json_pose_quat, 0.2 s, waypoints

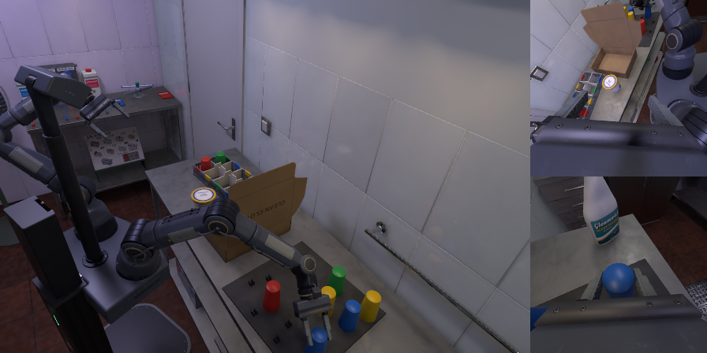R 218 -830 998, -44 -62 -64, -82 58 0, 53. L 256 174 1370, 32 -68 -66, -92 -5 -40, 110. Base. Camera -364 -991 1982, 68 47 -57, 60 -80 6
{"right": {"position": [0.218, -0.830, 0.998], "rotation": [0.374, 0.416, -0.806, 0.194], "gripper": 0.053}, "left": {"position": [0.256, 0.174, 1.370], "rotation": [0.118, 0.605, -0.680, 0.397], "gripper": 0.110}, "base": [0.000, 0.000, 0.000]}

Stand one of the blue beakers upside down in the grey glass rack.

{"right": {"position": [0.218, -0.830, 0.999], "gripper": 0.050}, "left": {"position": [0.256, 0.173, 1.370], "rotation": [0.119, 0.605, -0.680, 0.397]}}
